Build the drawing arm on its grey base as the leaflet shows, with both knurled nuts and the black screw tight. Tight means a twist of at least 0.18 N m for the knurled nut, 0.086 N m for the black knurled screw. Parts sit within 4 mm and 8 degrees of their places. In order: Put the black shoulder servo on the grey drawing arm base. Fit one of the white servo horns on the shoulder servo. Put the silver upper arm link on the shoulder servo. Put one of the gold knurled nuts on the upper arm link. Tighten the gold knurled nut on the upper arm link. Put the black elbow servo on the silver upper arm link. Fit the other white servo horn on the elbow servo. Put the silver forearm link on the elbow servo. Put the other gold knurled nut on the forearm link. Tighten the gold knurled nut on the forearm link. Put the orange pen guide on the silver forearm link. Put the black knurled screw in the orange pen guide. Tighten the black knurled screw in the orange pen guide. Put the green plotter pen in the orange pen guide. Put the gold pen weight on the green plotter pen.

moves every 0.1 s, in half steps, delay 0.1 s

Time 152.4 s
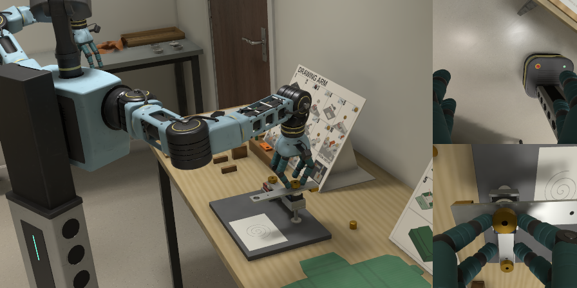C524 R535672580497600508406500467022t519481631i519519631m481516631r481484630e475620530 L365633759500600500577500437112t519566631i519434631m481434631r481566631e309586707

Rt500517494i500476489m500481491r500519491
Rm500485493
Ri500476490m500491496r500509496
Ri500478491m500493497r500507497
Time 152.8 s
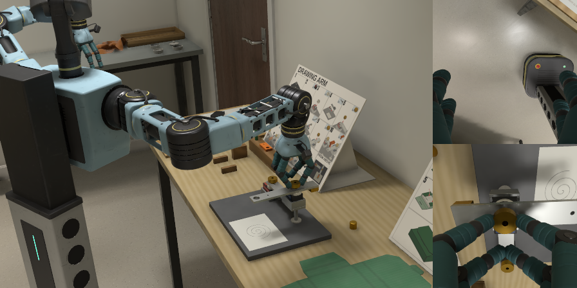C524 R535672580497600509405500467019t519483630i519518631m481506627r481494626e475620530 L365633759500600500577500437112t519566631i519434631m481434631r481566631e309586707

Rt500514495
Rt500513495i500479491m500494497r500506497
R499498498500508500500t500513496i500480492m500495498r500505498
R504498500500548500500t500512496
R512498502500592500500
R517498499500622500500i500481493m500496498r500504498e497500497
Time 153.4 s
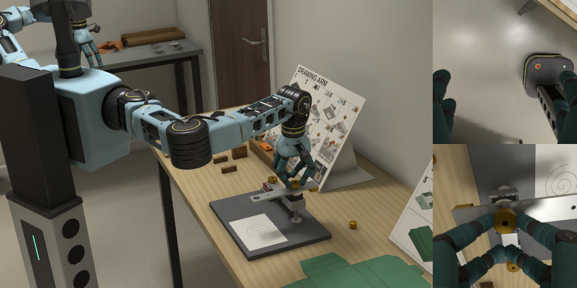C524 R536672581500600509400500502019t519483631i519518631m481506627r481494627e475620530 L365633759500600500577500437112t519566631i519434631m481434631r481566631e309586707

R517498495500634500500i500482493e500500500
R516498491500636500500t500511496m500497498e500500500
R514498487499636498500m500497499r500503499e500496500
R511498485499636498500i500483494e500498500
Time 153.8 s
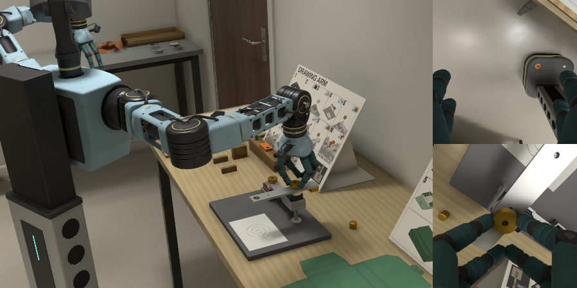C524 R540672579507600505435500576019t519483631i519518631m481507627r481494627e475620530 L365633759500600500577500437112t519566631i519434631m481434631r481566631e309586707

R509498481499636498500m500497499
R504500479500636500500
R500500478500636500500
R495500478500636500500e503500501
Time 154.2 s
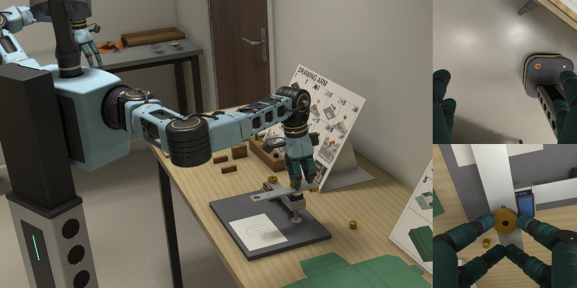C524 R541672576509600499503501600019t519483631i519519631m481507627r481494627e475619530 L365633759500600500577500437112t519566631i519434631m481434631r481566631e309586707

R493498479500636500500t500510497m500498499r500502499
R490498480500636500500
R484500483500636500500i500483494
R481500486500636500500e500500500
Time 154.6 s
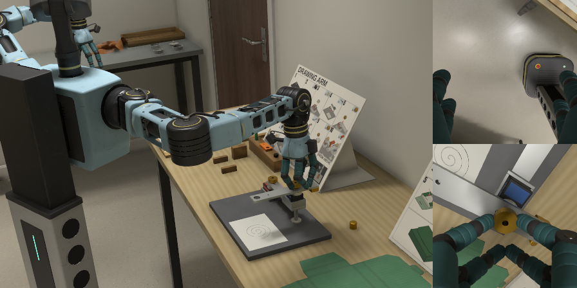C524 R538672572504600492583501555019t519483631i519519631m481507627r481494627e475618530 L365633759500600500577500437112t519566631i519434631m481434631r481566631e309586707

R481500491500636500500i500484494e503506501
R481500495500636500500t500509497
R480500500500636500500
R479500502500636500500
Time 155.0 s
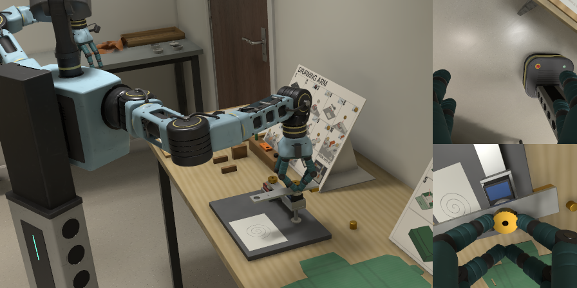C524 R535672572498600491599501484019t519483631i519518631m481507627r481494627e476619530 L365633759500600500577500437112t519566631i519434631m481434631r481566631e309586707

R479500507500636500500
R482500510500636500500e500504500
R486500513500636500500e500506500
R489500515500636500500e500504500
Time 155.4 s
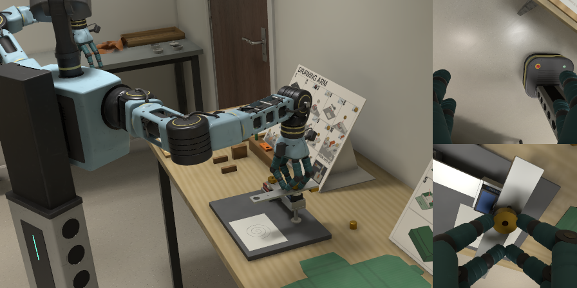C524 R532672574492600497545501410019t519483631i519518631m481507627r481494627e475619530 L365633759500600500577500437112t519566631i519434631m481434631r481566631e309586707

R493500518500638500500e500502500
R497500519500638500500
R501500517500630500500
R503500512500592500500
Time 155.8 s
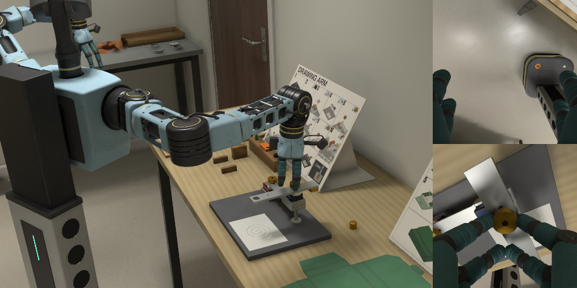C524 R532672578492600503465500406019t519483631i519518631m481507627r481494627e475619530 L365633759500600500577500437112t519566631i519434631m481434631r481566631e309586707

R500500506500550500500t500507498i500488496m500499500r500501500
R498500501500520500500t500502499i500496499
Rt500499500i500501500m500501500r500499500
Rt500497500i500503500m500503500r500497500
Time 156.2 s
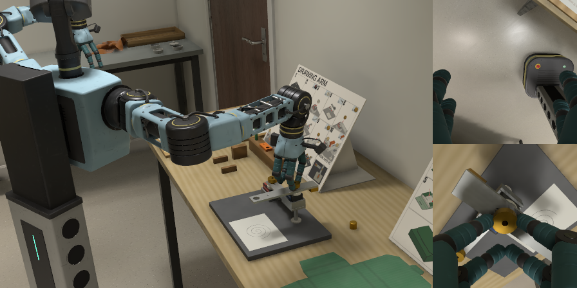C524 R532672578492600505452500412022t519481631i519519631m481508628r481493627e475618530 L365633759500600500577500437112t519566631i519434631m481434631r481566631e309586707

Rt500496500i500505500m500505500r500495500
Rt500495500i500506500m500511502r500489502
R499498498t500496500i500503500m500511503r500488503
Rt500499500m500510503r500490503
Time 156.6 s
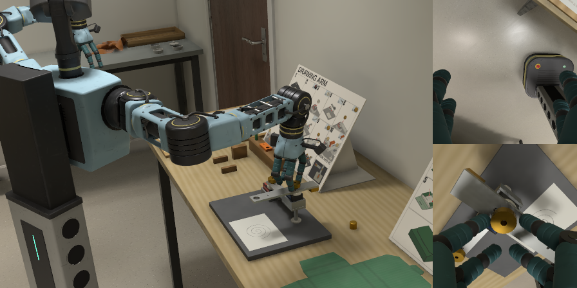C524 R532672578492600504452500412032t519476631i519524631m481518630r481482629e475618530 L365633759500600500577500437112t519566631i519434631m481434631r481566631e309586707

Ri500499500r500493502
Rm500504501
hold
Rr500498500
Rm500501500
hold
R497498499500492500500
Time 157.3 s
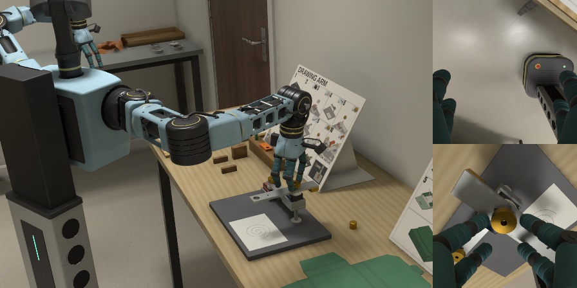C524 R532672578492600504452500412031t519476631i519523631m481523631r481477631e475618530 L365633759500600500577500437112t519566631i519434631m481434631r481566631e309586707

R497498493500452500500
R496496484500406500500e503504501
R496498480500376500500e503506501
R498498479500366500500e503506501
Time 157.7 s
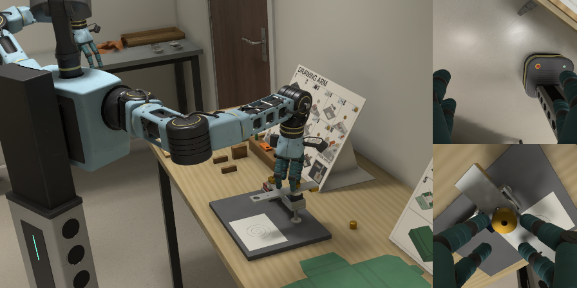C524 R532672577491600501486500401031t519476631i519523631m481523631r481476631e475619530 L365633759500600500577500437112t519566631i519434631m481434631r481566631e309586707

R502498480500362500500e500502500
R507498482500362500500e500500500
R512500482500362500500e500500500
R516498487500362500500e500498500
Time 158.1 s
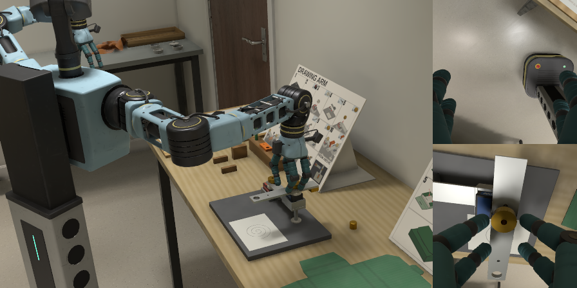C524 R533672573493600494565500424031t519476631i519523631m481523631r481476631e475619530 L365633759500600500577500437112t519566631i519434631m481434631r481566631e309586707

R518498490500362500500e503500501
R517498495500362500500
R519500499500362500500
R517500504500362500500
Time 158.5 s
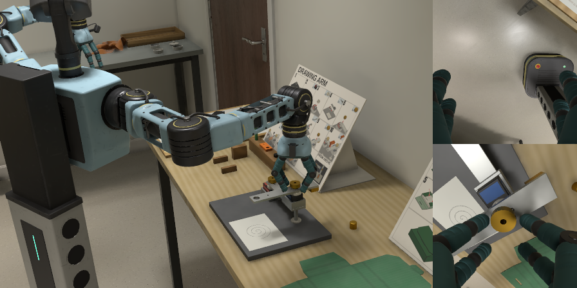C524 R537672572500600491599501511031t519476631i519523631m481523631r481476631e476619530 L365633759500600500577500437112t519566631i519434631m481434631r481566631e309586707

R516498506499362498500e497500499
R514498512499362498500e500506500
R513498514500362500500e497508497
R509498516500362500500
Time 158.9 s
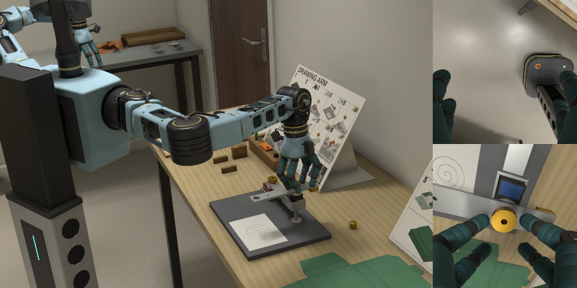C524 R540672573507600494565500576031t519476631i519523631m481523631r481476631e475619530 L365633759500600500577500437112t519566631i519434631m481434631r481566631e309586707

R503500518500362500500
R499500518500362500500
R495498519500362500500e497504497
R490498517500362500500e497510497
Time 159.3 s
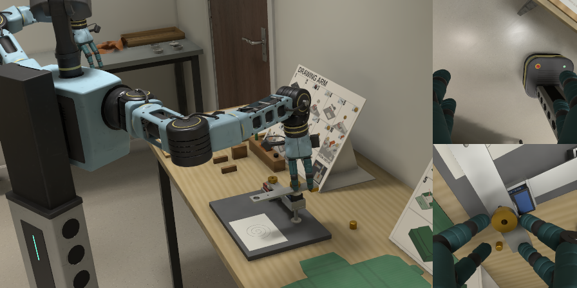C524 R540672577508600502475501597031t519476631i519523631m481523631r481476631e475619530 L365633759500600500577500437112t519566631i519434631m481434631r481566631e309586707

R487500516502362499500
R486502513502368499500t500505500i500494500m500495500r500504500
R488502507500408500500
Rt500505500i500494500r500504500
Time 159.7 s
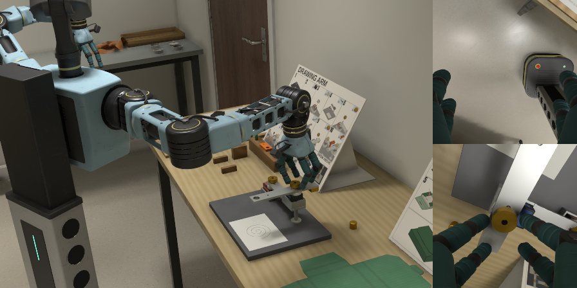C524 R539672580505600508417500556026t519479631i519521631m481521631r481478631e475620530 L365633759500600500577500437112t519566631i519434631m481434631r481566631e309586707

Rt500505500i500499499m500495500r500504500
Rt499500500r500504500
Rm500495500r500504500
Ri500499500m500495500r500504500
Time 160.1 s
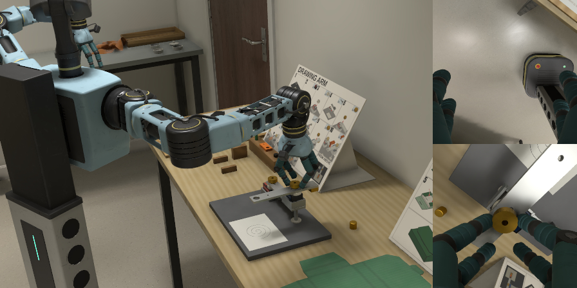C524 R538672580504600508411500546023t518480631i519520631m481515631r481483631e475620530 L365633759500600500577500437112t519566631i519434631m481434631r481566631e309586707

Ri500500501r500504500
Rm500495500r500504500
Rm500495500r500504500
Ri500500499r500504500
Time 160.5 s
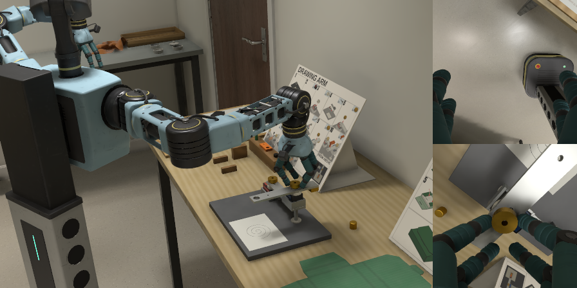C524 R538672580504600508411500546024t518480631i519520632m481511631r481487631e475620530 L365633759500600500577500437112t519566631i519434631m481434631r481566631e309586707

Rm500495500r500504500
Rm500495500r500504500
Rr500504500
Rr500504500
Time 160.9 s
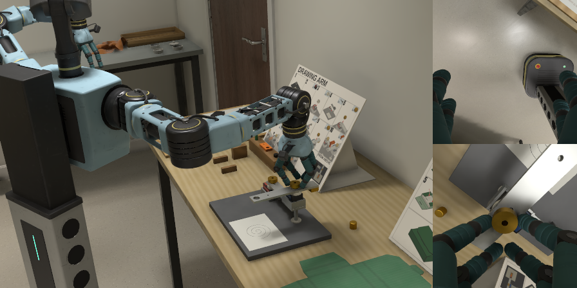C524 R538672580504600508411500546024t518480631i519520631m481506631r481492631e475620530 L365633759500600500577500437112t519566631i519434631m481434631r481566631e309586707

Rr500505500
Rt501510497i500487496m500486493r500512494
Rt501519492i500473488m500473483r500525484
Rt500525488i500464480m500465473r500533475
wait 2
R504498494500548500500
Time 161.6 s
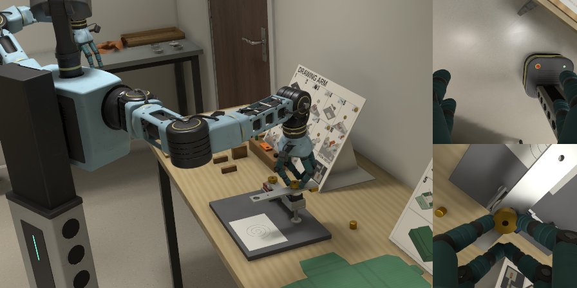C524 R538672580504600508411500546018t518483630i519518630m481504631r481494630e475620530 L365633759500600500577500437112t519566631i519434631m481434631r481566631e309586707

R509498490500596500500
R511498485499630498500e500498500
R507498482499640498500e500500500
R504498479499642498500e500500500
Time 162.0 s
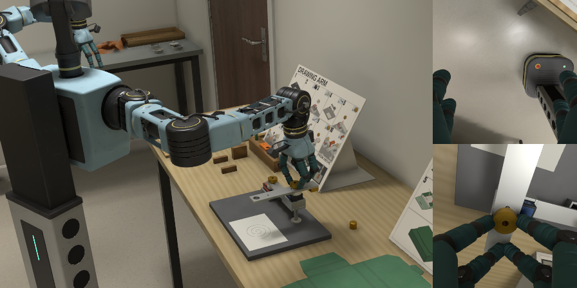C524 R540672578509600502471501596018t518483630i519518630m481504631r481494630e475619530 L365633759500600500577500437112t519566631i519434631m481434631r481566631e309586707

R500498478500642500500e503500501
R496498480500640500500e503500501
R491498480500640500500
R488498481500642500500
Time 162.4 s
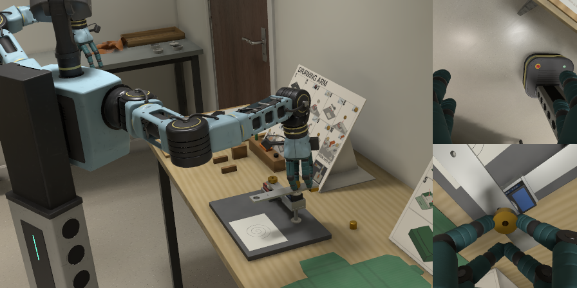C524 R540672574507600495555500584018t518483630i519518630m481504631r481494630e475619530 L365633759500600500577500437112t519566631i519434631m481434631r481566631e309586707

R484498483500642500500
R482498488500642500500e503504501
R479498491500640500500
R477498497500640500500
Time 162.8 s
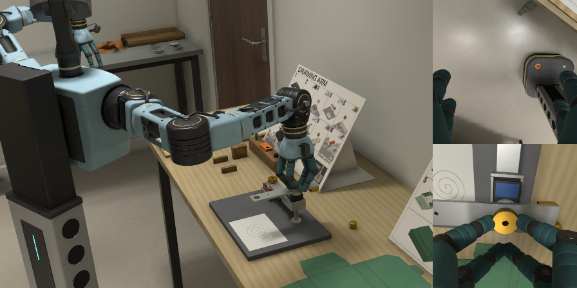C524 R537672572501600491599500511018t518483630i519518630m481504631r481494630e475619530 L365633759500600500577500437112t519566631i519434631m481434631r481566631e309586707

R477498501500640500500
R478498505500638500500
R482498508500630500500e503504501
R486498508500610500500
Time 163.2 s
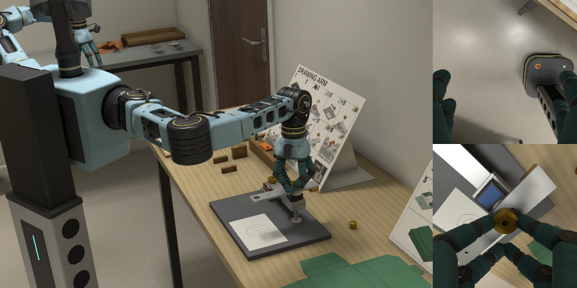C524 R533672573494600493575500434018t518483630i519518630m481504631r481494630e475618530 L365633759500600500577500437112t519566631i519434631m481434631r481566631e309586707

R489498509500590500500
R490498508500576500500
R492498508500572500500
R495498509500570500500
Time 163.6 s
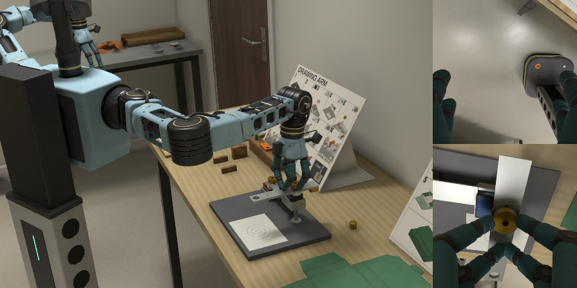C524 R532672574491600496540500408018t518483630i519518630m481504631r481494630e475618530 L365633759500600500577500437112t519566631i519434631m481434631r481566631e309586707

R495498509500570500500
R496498510502570499500e500504500
R498498510502570499500e500506500
R499498509500570500500e500504500
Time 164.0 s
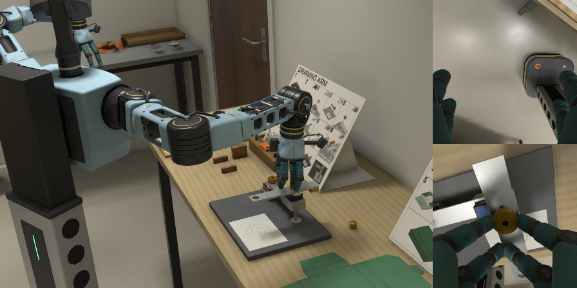C524 R531672577491600501492500400018t518483630i519518630m481504631r481494630e475619530 L365633759500600500577500437112t519566631i519434631m481434631r481566631e309586707

R499498509500566500500i500465479e500502500
R500498506500546500500
R499498503
R498498501500508500500
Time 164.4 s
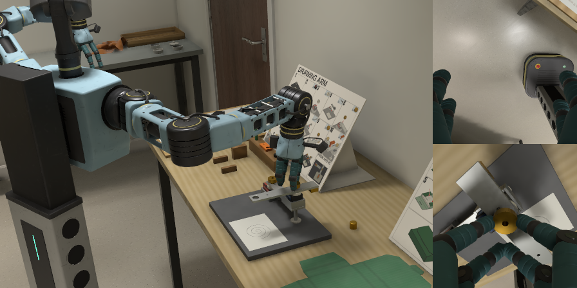C524 R532672578491600503467500406018t517483630i519518630m481504631r481494630e475619530 L365633759500600500577500437112t519566631i519434631m481434631r481566631e309586707

hold
hold
R498498501502516499500
R499498503502528499500
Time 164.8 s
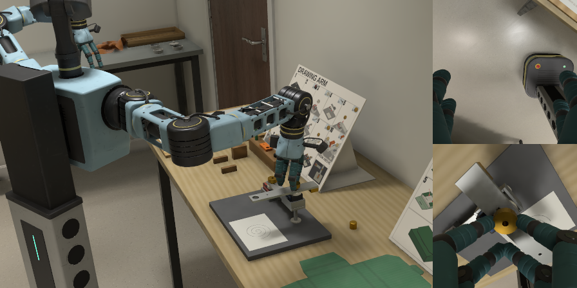C524 R532672578491600504462500407018t517483630i519518630m481504631r481494630e475619530 L365633759500600500577500437112t519566631i519434631m481434631r481566631e309586707

R499498503499526498500
hold
hold
hold
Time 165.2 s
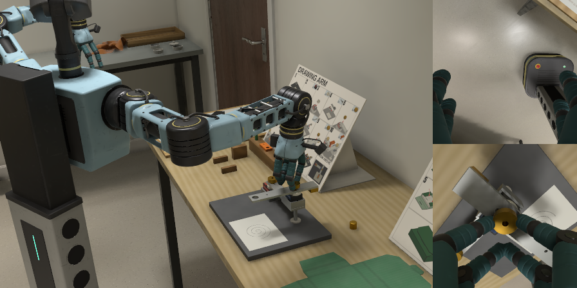C524 R532672578492600504455500411019t517483630i519518630m481504631r481494630e475619530 L365633759500600500577500437112t519566631i519434631m481434631r481566631e309586707

Rt501517493i499472486m500473482r500525484
Rt500506498i500490496m500490495r500509495
Rt500499500i500501500m500501500r500499500
Rt500497500i500503500m500503500r500497500
Rt500495500i500504500m500505500r500496500
Rt501489500i500510500m500519500r500484500
Rt501491500
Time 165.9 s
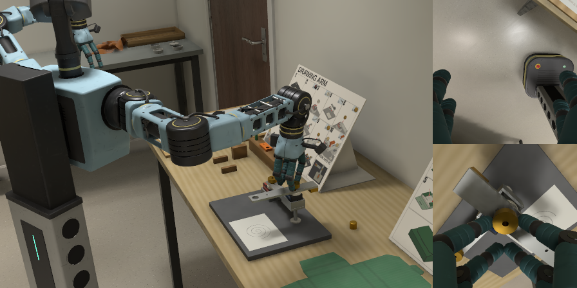C524 R532672578492600504454500411027t517479630i519522631m481508631r481490631e475619530 L365633759500600500577500437112t519566631i519434631m481434631r481566631e309586707

Rt501498500i500503500
Ri500498500r500494500
hold
Rt500501501
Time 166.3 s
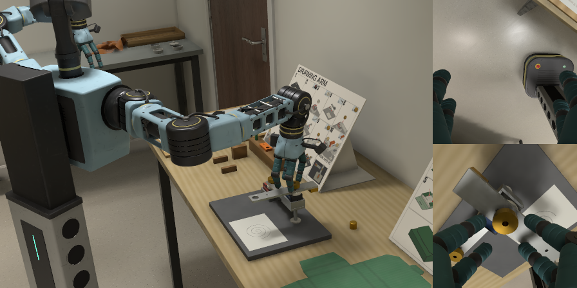C524 R532672578492600504454500411035t518475631i519526631m481525631r481475631e475619530 L365633759500600500577500437112t519566631i519434631m481434631r481566631e309586707

hold
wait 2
R499478503500492500500
R498456512500478500500
R495452530500446500500
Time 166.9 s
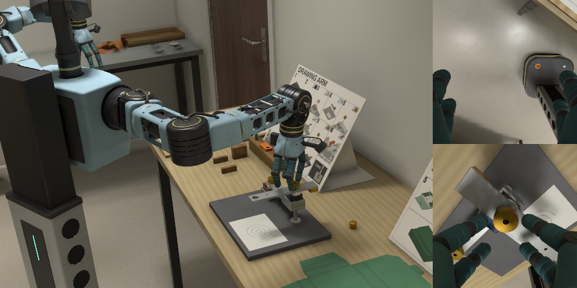C524 R532668580492600503462500407034t518475631i519525631m481525631r481475631e476619530 L365633759500600500577500437112t519566631i519434631m481434631r481566631e309586707

R494464548500414500500t500501500i500499501
R493476561500392500500
R493482566501384497500i500499500
R494486568501382497500
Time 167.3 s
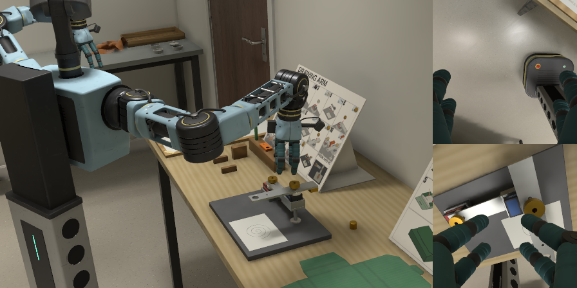C524 R531663591492600498527500404033t518475631i519525631m481525631r481475631e483619535 L365633759500600500577500437112t519566631i519434631m481434631r481566631e309586707

R494488568502382499500
R492492568502382499500
R493496570502382499500
R492502573504382498500
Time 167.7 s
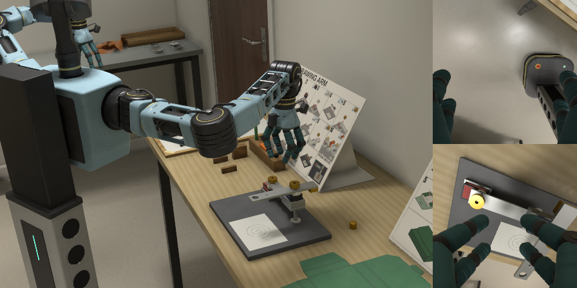C524 R530662601495600494579500439032t518476631i519524631m481525631r481475631e490619542 L365633759500600500577500437112t519566631i519434631m481434631r481566631e309586707

R492506573504382498500
R491510576502382499500
R489514578503382501500
R490518580503382501500
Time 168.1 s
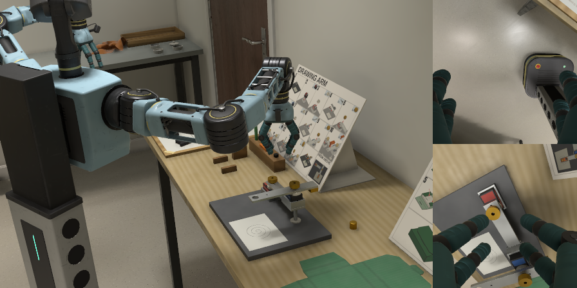C524 R529664615500600494600500509032t518476631i519524631m481525631r481475631e497621551 L365633759500600500577500437112t519566631i519434631m481434631r481566631e309586707

R490524580503382501500e532508550
R489528583503384501500e529506553 Le503496501
R489532583503384501500e528506557
R490530584503384501500e526510561
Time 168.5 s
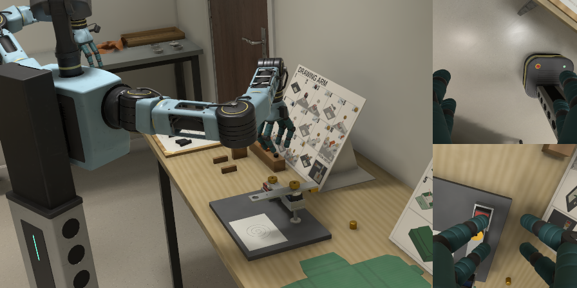C524 R527670632503600496561501579032t518476631i519524631m481525631r481475631e502622560 L365633759500600500577500437112t519566631i519434631m481434631r481566631e309586707

R490530584503384501500e524510562
R489528583503384501500
R490528580503384501500
R492524579501382502500
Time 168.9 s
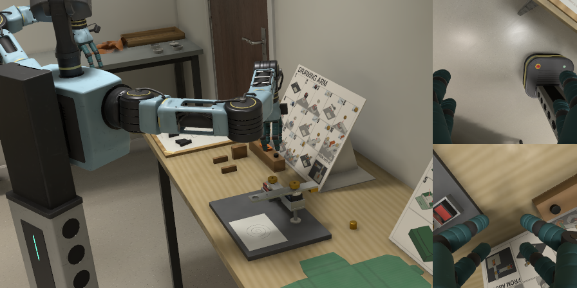C524 R526675648503600499493501600032t518476631i519524631m481525631r481475631e506625572 L365633759500600500577500437112t519566631i519434631m481434631r481566631e309586707

R492520579501382502500
R493518577501382502500
R493516577501382502500e505504569
R494514574500382500500
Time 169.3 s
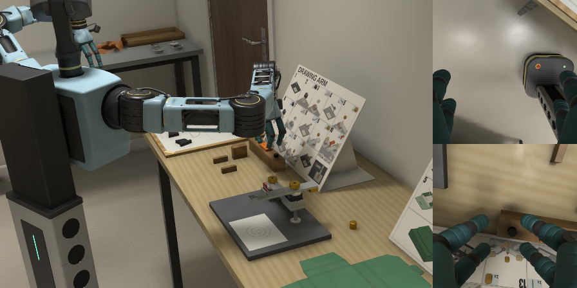C524 R525679662501600500428500569032t518476631i519524631m481525631r481475631e508627585 L365633759500600500577500437112t519566631i519434631m481434631r481566631e309586707

R496510573500382500500
R495510571500382500500
R495514571500384500500
R496522567500390500500
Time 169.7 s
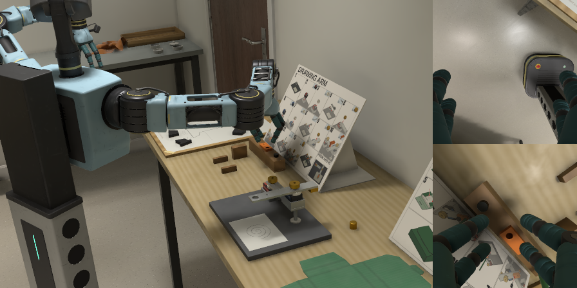C524 R524681674500600500401500512032t518476631i519524631m481525631r481475631e507628599 L365633759500600500577500437112t519566631i519434631m481434631r481566631e309586707

R495526561502400499500e487502566
R497520538501434497500e489504541
R498508516501468497500e494500518
hold
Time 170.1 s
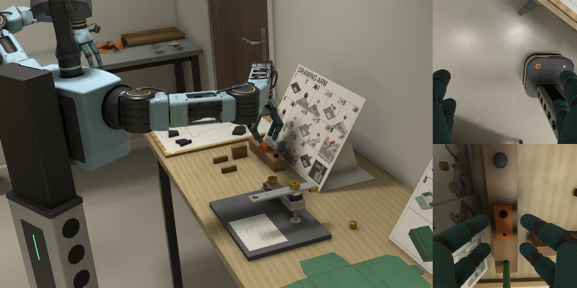C524 R523684682500600500406500466032t518476631i519524631m481525631r481475631e505628607 L365633759500600500577500437112t519566631i519434631m481434631r481566631e309586707

hold
hold
hold
hold
R501500497
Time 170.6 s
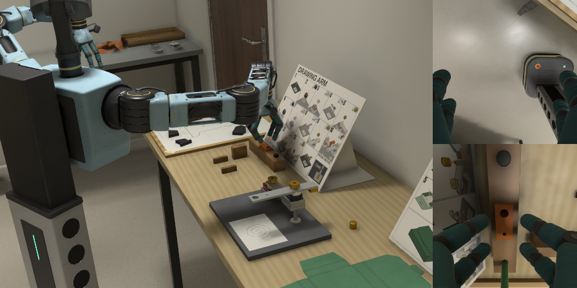C524 R523684682500600500406500466032t518476631i519524631m481525631r481475631e505628607 L365633759500600500577500437112t519566631i519434631m481434631r481566631e309586707

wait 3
R501516497
R500534496
R500540496
R500534496
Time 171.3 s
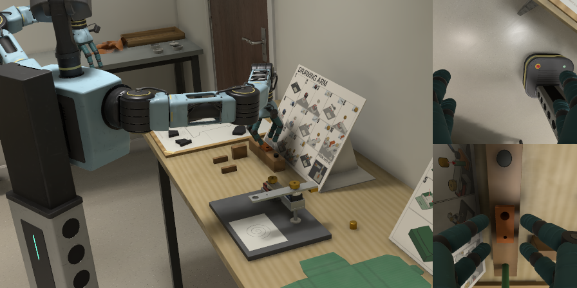C524 R524689682500600500406500466032t518476631i519524631m481525631r481475631e505630607 L365633759500600500577500437112t519566631i519434631m481434631r481566631e309586707

R499520498
R499508498
hold
Rt500506500i500496500m500495500r500505500
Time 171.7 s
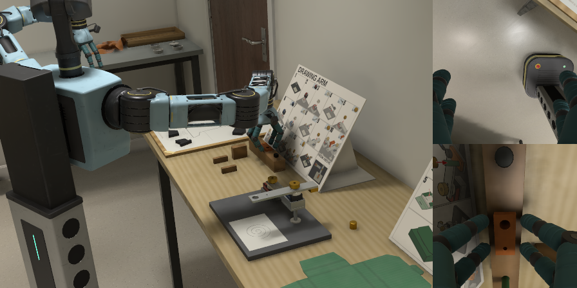C524 R524692682500600500406500466032t518476631i519524631m481525631r481475631e505631607 L365633759500600500577500437112t519566631i519434631m481434631r481566631e309586707

hold
Rt500506500i500496500m500495500
Rt500504500i500496500m500495500r500505500
Ri500496500m500495500r500504500
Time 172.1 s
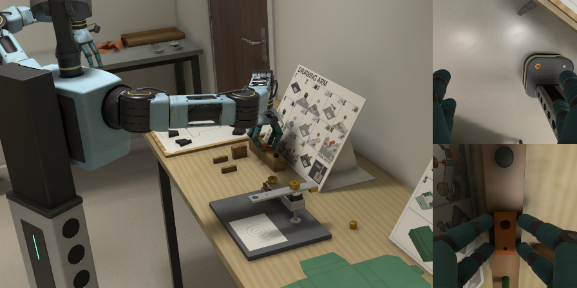C524 R524692682500600500406500466023t518482631i519521631m481520631r481480631e505631607 L365633759500600500577500437112t519566631i519434631m481434631r481566631e309586707

Rt500503499i500498499m500498499r500502499
Rt500506498i500494498m500494498r500505498
hold
Rm500494498
